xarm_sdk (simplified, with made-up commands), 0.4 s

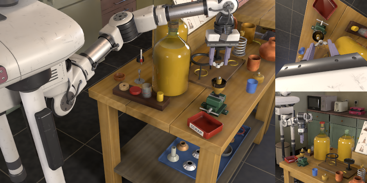R 820 -208 228, 0 0 -100, -70 71 0, 44. Base. Camera -134 -722 802, 59 58 -56, 70 -72 -1
arm.set_servo_cartesian([819.7, -208.4, 228.5, 179.9, 0.3, -135.6])
arm.set_gripper_position(337)
base.move(0.0, 0.0, 0.0)

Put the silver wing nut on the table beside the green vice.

arm.set_servo_cartesian([793.0, -190.7, 197.7, 179.7, 0.0, -170.7])
arm.set_gripper_position(309)
base.move(-0.1, 0.0, 0.0)
